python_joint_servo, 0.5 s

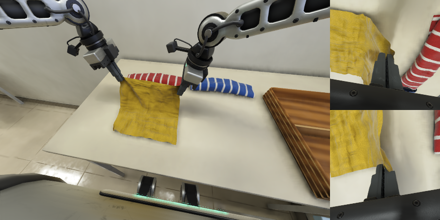R joints 122 17 -124 98 -55 50 -25, 437 0 116, 4 27 -96, 100 -4 3, 2. L joints 119 56 -118 98 -63 73 -57, 458 245 138, 3 -27 -96, 100 -2 3, 2. Torso joints 334. Base. Head 9 51. Camera 115 11 400, 62 9 -78, 15 -99 0
right.servo_j([2.122, 0.288, -2.165, 1.712, -0.959, 0.873, -0.441])
right.gripper.move(0.002)
left.servo_j([2.068, 0.985, -2.068, 1.718, -1.104, 1.277, -0.989])
left.gripper.move(0.002)
torso.move(0.334)
base.move(0.000, 0.000, 0.000)
head.move(0.150, 0.898)

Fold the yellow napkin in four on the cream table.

right.servo_j([2.236, 0.301, -2.231, 1.928, -1.092, 0.689, -0.226])
right.gripper.move(0.000)
left.servo_j([2.124, 1.160, -2.067, 1.948, -1.198, 1.222, -0.896])
left.gripper.move(0.000)
head.move(0.149, 0.896)
